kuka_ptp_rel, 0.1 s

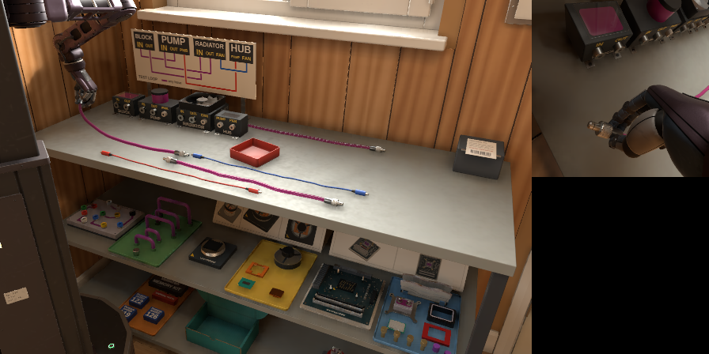R joints 83 59 -115 97 -101 70 -17, 446 -300 76, 23 39 -89, -47 -76 -45, 7, tips 8 28 104, 20 45 106, 6 49 106, -9 36 47, -18 35 43. Torso joints 694. Base. Camera -1130 -87 592, 75 -45 -48, -51 -86 2

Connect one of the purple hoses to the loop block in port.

PTP_REL {A1 -0.45, A2 0.26, A3 0.19, A4 -0.31, A5 0.55, A6 0.44, A7 3.03}
GRIP(0.0)
